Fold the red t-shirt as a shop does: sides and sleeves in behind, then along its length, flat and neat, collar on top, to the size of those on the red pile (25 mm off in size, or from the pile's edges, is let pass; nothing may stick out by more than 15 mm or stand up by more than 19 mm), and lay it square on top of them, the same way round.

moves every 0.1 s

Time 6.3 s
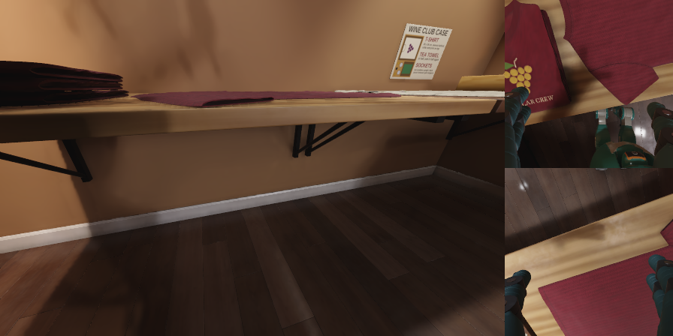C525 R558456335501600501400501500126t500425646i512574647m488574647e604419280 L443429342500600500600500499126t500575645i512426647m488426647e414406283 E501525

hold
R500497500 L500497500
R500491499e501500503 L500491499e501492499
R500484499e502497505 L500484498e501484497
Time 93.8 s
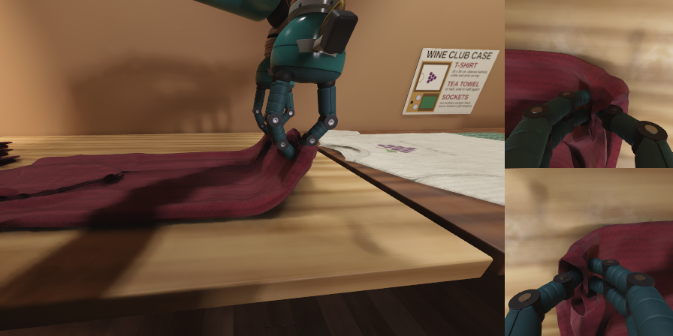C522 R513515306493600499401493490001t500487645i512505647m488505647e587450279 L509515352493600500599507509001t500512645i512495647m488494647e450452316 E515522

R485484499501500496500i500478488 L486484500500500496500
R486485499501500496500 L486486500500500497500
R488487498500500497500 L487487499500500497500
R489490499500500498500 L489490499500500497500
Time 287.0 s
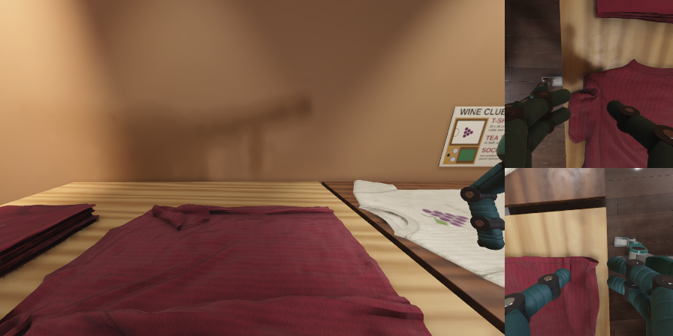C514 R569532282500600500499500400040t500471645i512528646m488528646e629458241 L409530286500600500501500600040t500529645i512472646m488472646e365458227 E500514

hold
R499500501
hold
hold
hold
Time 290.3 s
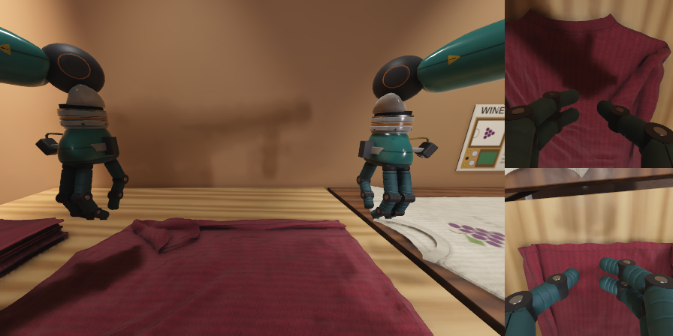C514 R560541328500600499499499400023t500480644i512520646m488520646e606470270 L430539322500600499501501600022t500519645i512480646m488481646e386474263 E500514

R496515548t500498501 L523516537
R496515545 L520516535501499500500
R497514540 L517515531
R498512533 L515513525
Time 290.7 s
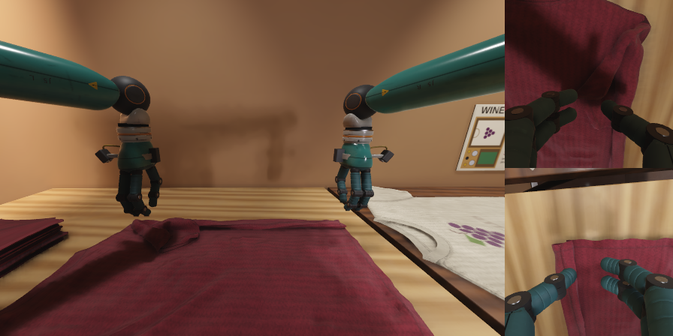C514 R558547347500600499499499400026t500478645i512521646m488521646e588478280 L438546338500600500500500600026t500522646i512479647m488479646e401479274 E500514

R499510525 L512511519
R500505514 L506506510500500500500
hold
hold
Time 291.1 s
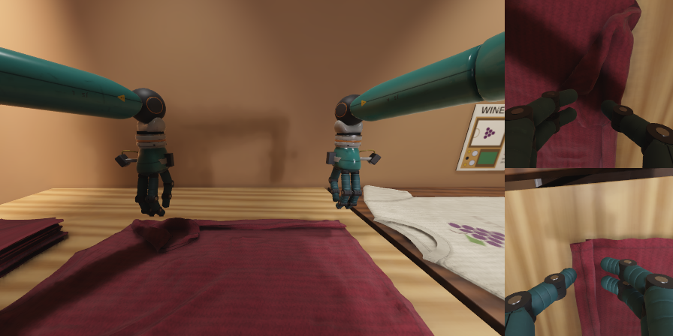C514 R558550354500600499499499400026t500478645i512521646m488521646e577481283 L442549343500600499500501600026t500522646i512479647m488479646e408482277 E500514

hold
hold
R500501500
R501501500
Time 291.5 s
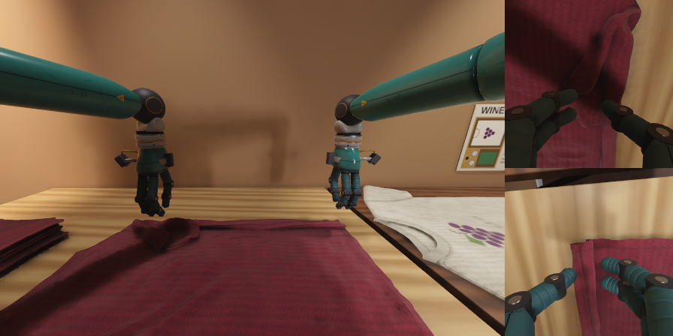C514 R558550354500600500499500400026t500478645i512521646m488521646e578481283 L442549343500600500500500600026t500522646i512479647m488479646e408482277 E500514

R501501500
hold
hold
R500505500 L500505500
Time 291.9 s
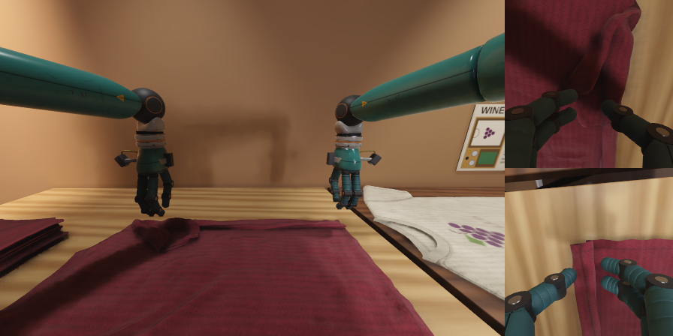C514 R558550354500600500499500400026t500478645i512521646m488521646e578481283 L442549343500600500500500600026t500522646i512479647m488479646e407482277 E500514

R500510500 L501510500
R500514501 L501514500
R501515502 L501516499
R501518501 L501519498
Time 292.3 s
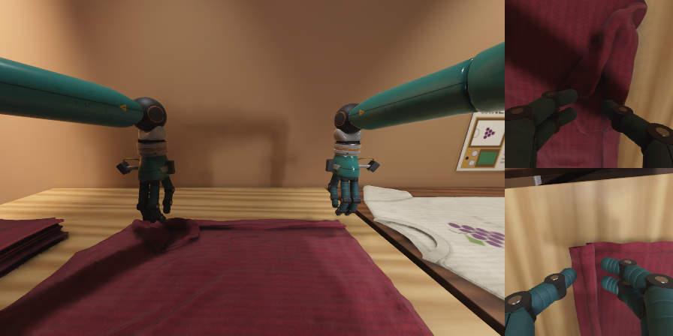C514 R558556355500600500499500400026t500478645i512521646m488521646e575484283 L442554343500600500500500600026t500522646i512479647m488479646e408484277 E500514

R500520501 L501520499
R501519501 L501520499
R501517502 L501518499
R501513501 L501514499
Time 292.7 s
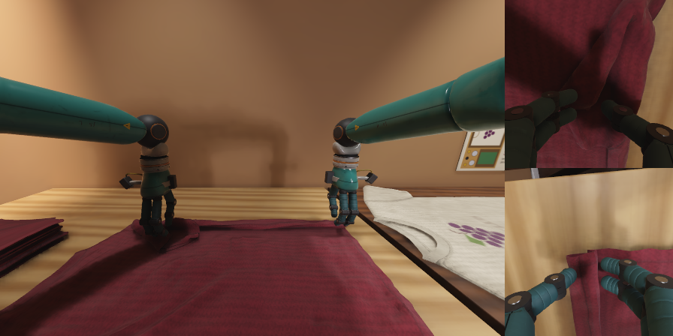C514 R558564355500600500499500400026t500478645i512521646m488521646e570489283 L442563342500600500500500600026t500522646i512479647m488479646e410489277 E500514

R500511500 L500511499
L500506499
L500502500
hold
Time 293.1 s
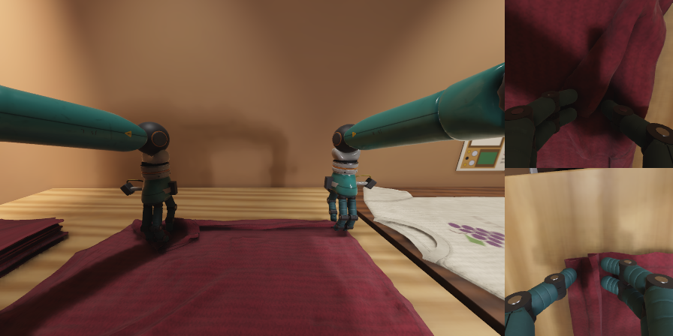C514 R559567355500600500499500400026t500478645i512521646m488521646e567491283 L442566342500600500500500600026t500522646i512479647m488479646e410490277 E500514

hold
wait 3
R500499501
hold
hold
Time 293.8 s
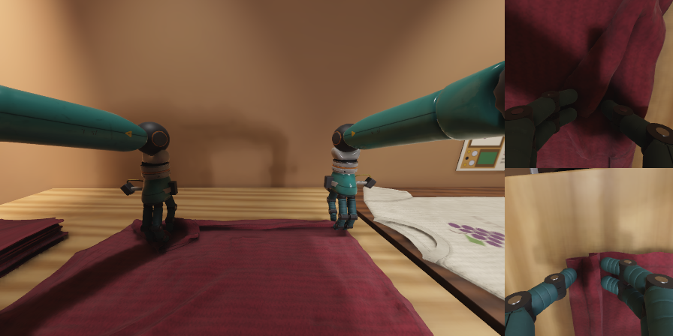C514 R558566356500600500499500400026t500478645i512521646m488521646e566491283 L442566342500600500500500600026t500522646i512479647m488479646e410490277 E500514

hold
Rt500504500i500497500m500496500 L500500499t500496500i500504500m500504500
Rt500505500i500496500 L500500498t500495500i500505500
Rt500505500m500495500 L500500497t500495500i500505500m500505500
Rt500505500i500496500m500495500 L500500497t500495500i500505500m500505500
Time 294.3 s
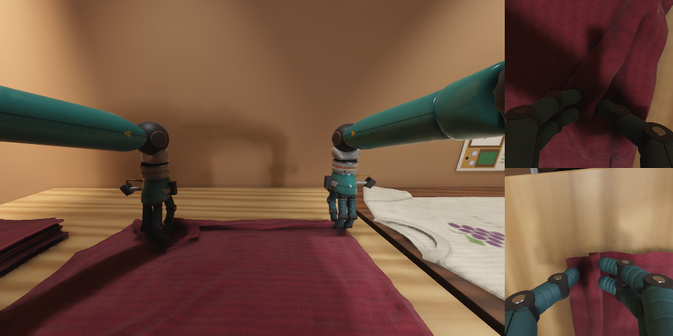C514 R558566356500600500499500400019t500482645i512518646m488517646e566491283 L442566341500600500500500600018t500518646i512483647m488482646e409490277 E500514

Rt500505500i500496500m500496500 L500500497t500495500i500505500m500505500
Rt500505500i500496500m500495500 L500500497t500495500i500505500m500505500
Rt500505500i500496500m500495500 L500500497t500495500i500506500m500505500
Rt500505500i500496500m500495500 L500500497t500495500i500506500m500505500
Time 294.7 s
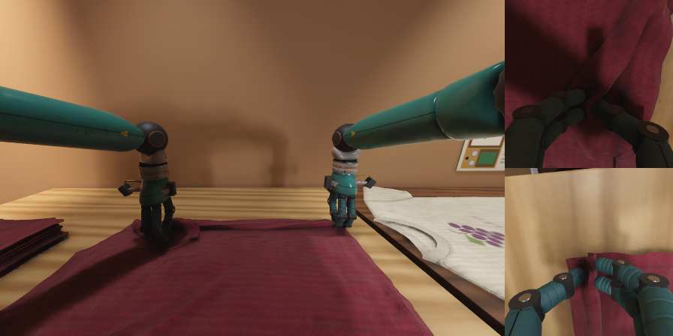C514 R558566356500600500499500400009t500487645i512514646m488512647e566491283 L442566340500600500500500600007t500513646i512488647m488488647e408490276 E500514

Rt500505500i500496500m500495500 L500500497t500495500i500506500m500505500
Rt500505500i500496500m500495500 L500500497t500495500i500506500m500505500
Rt500505500i500496500m500495500 Lt500495500i500506500m500505500
Rt500505500i500496500m500495500 Lt500494500i500506500m500505500
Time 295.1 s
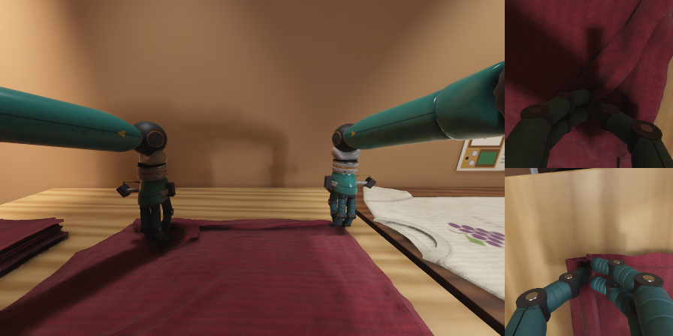C514 R558566356500600500499500400000t500493646i512510646m488507647e566491283 L442566339500600500500500600000t500509646i512493648m488492647e407490276 E500514

Rt500505500i500496500m500494500 Lt500493499i500507499m500506499
Rt500505499i500495500m500494499 Lt500498498m500507499
Rt500505499i500495500m500493499 Lt500491496i500509496m500507497
Rt500502499i500494500 Lt500480490i500517492m500515493
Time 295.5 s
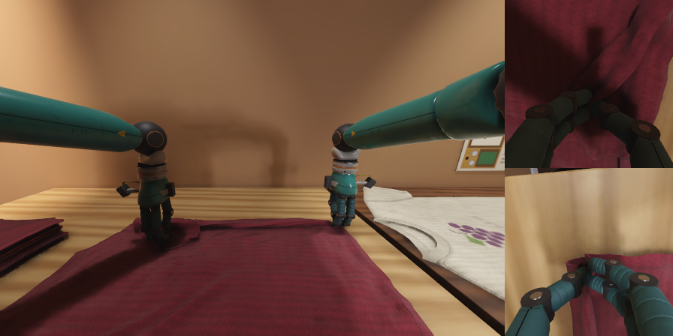C514 R558566356500600500499500400000t500494647i512507647m488506648e566491283 L442566339500600500500500600000t500509647i512496648m488495648e407490276 E500514

Ri500493499m500496498 Lt500470483i500523487m500521488
Rt500508497i500495498m500493497 Lt500469481i500525486m500522488
R500496499t500519490i500488493m500485492 L499495498i500525485
R500490497t500528483i500481488m500478488 L498487495
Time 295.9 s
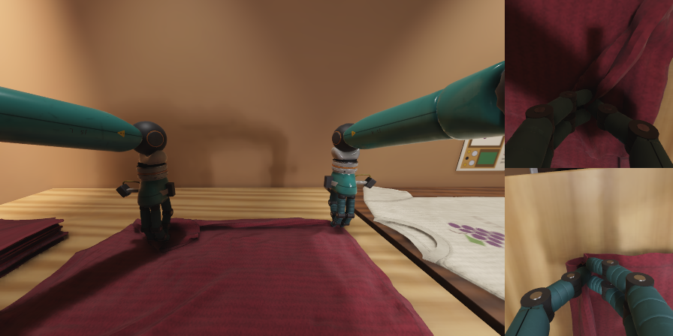C514 R558566355500600500499500400000t500495647i512505647m488504648e568491283 L442565338500600500500500600000t500507646i512495648m488496647e406490276 E500514

R500485495t500530480i500478487m500476486 L497480493
R500484494t500522485i500483491 L497479492
R500488496i500486492m500481489 L498485494
hold
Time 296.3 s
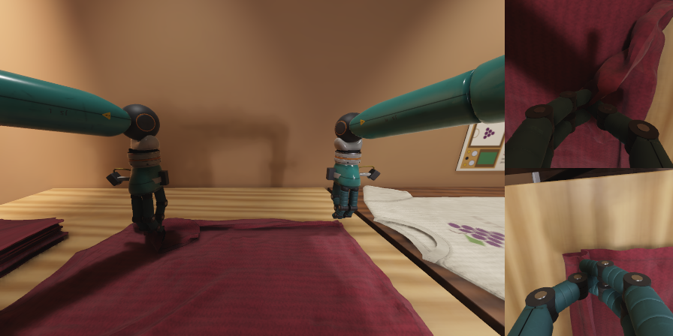C514 R559560353500600500499500400000t500503643i512498644m488499645e577486282 L441557336500600500500500600000t500507646i512495648m488496647e402485274 E500514

Ri500486492
Rt500492503i500506503m500505502
hold
Rm500505501
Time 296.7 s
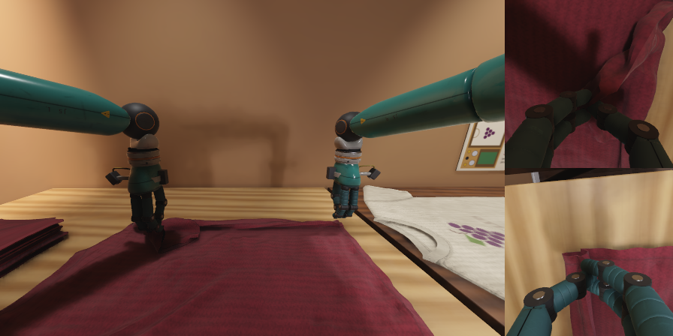C514 R559559353500600500499500400000t500500644i512500645m488501646e577486282 L441557335500600500500500600000t500507646i512495648m488496647e402485274 E500514

Ri500505502m500504501
Rt500494502i500506502
Rt500494501
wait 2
Rt500495501i500505502m500503501
hold
Rm500503501
Rt500494501i500507502m500505501
Rt500487502i500514503m500512502
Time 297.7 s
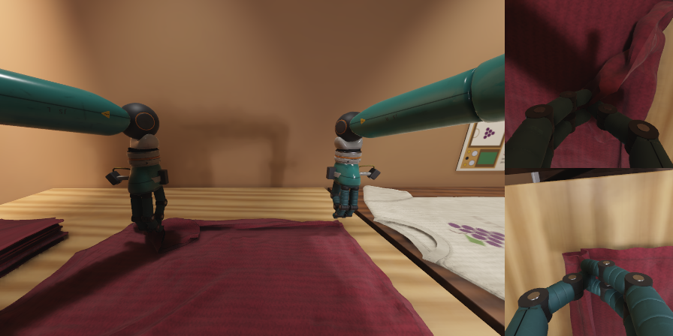C514 R558559353500600500499500400000t500498642i512499644m488501645e577486282 L441557335500600500500500600000t500507646i512495648m488496647e402485274 E500514

R500501501t500478503i500522504m500520503
R500502502t500474503i500526504m500520502
R499502502i500519502m500517501
R500501502t500492500m500509500
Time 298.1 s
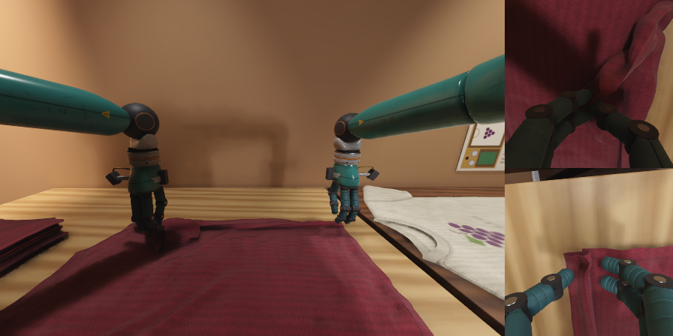C514 R558560354500600500499500400032t500474644i512524648m488522647e575487283 L441557335500600500500500600000t500507646i512495648m488496647e402485274 E500514

R500501502t500499500i500503499
R500501502m500501500
R500501502i500499499
R500501502t500502501i500499500m500499500
